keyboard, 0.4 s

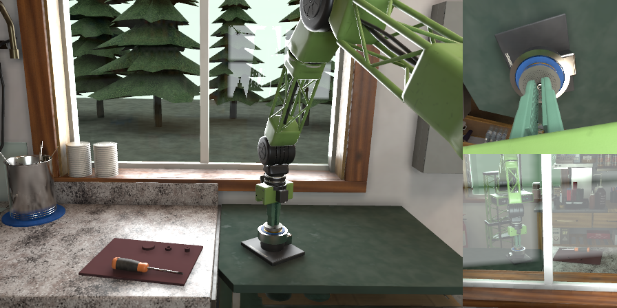R 136 497 1111, 0 100 0, 83 0 55, 8. Base. Camera 581, 0 24 97, 100 -1 0

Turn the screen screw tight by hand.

> r1 z15
